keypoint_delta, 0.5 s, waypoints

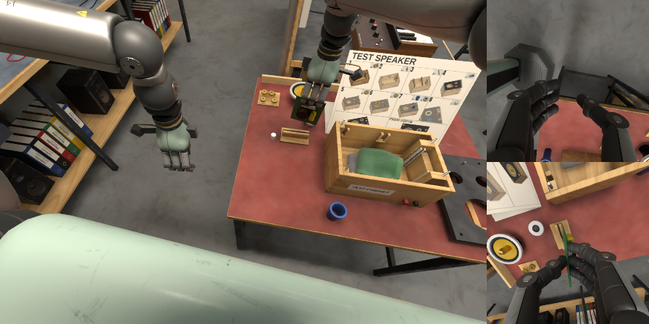R 212 452 509, 0 100 1, -38 1 -93, 0, tips 0 -9 144, 23 7 146, 0 7 147, -23 7 146. L -162 493 321, -1 100 0, 7 0 100, 27, tips 0 23 145, 23 -21 147, 0 -22 147, -23 -21 147. Base. Camera 1474, 0 85 53, 100 0 0

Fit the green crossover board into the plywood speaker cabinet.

R538450450508500493493500504t500523486i500488494m500485493r500489494 L500500500t500500500i500501500m500500500r500500500 B500500500
